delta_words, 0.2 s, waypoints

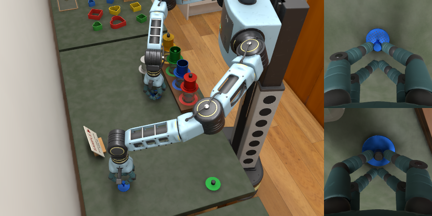R -35 1105 1077, 0 100 0, 95 0 -32, 14, tips 18 -14 131, 19 16 131, -19 6 131, -19 -8 132. L -143 1095 636, 0 100 0, -100 0 -1, 10, tips 19 12 130, 19 -14 131, -19 -5 131, -19 7 131. Base. Camera 1128, 0 74 67, 100 0 0

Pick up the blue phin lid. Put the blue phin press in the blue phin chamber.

R down 1 tipaway 0 close 14t500512495i500482493m500482490r500517490 L right 2 up 7 away 4 close 10t500497499i500505498m500507497r500492497
